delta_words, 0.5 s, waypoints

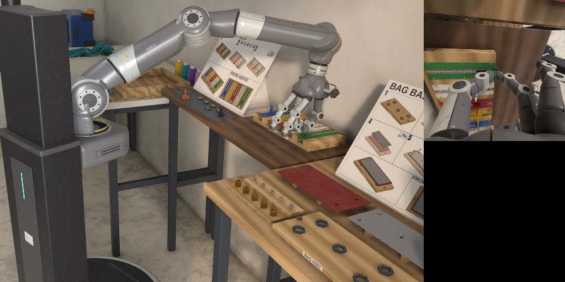R 311 491 1394, -13 99 -7, -87 -15 -47, 0, tips 0 -10 175, 30 95 177, 0 9 178, -30 94 176. Camera 1406, 2 37 93, 100 -5 0

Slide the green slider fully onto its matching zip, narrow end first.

R right 9 up 1 away 4 tipaway 1 cw 1 tipright 1 open 1t500518491i500500500m500466479r500500500
